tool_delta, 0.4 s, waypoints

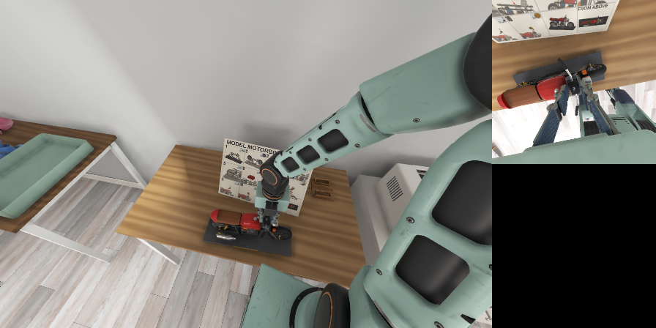R 77 600 262, 0 100 0, 99 0 -16, 28. Base. Camera 803, 0 76 65, 100 0 0

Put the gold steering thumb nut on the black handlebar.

R501503482500500500516 B500500500
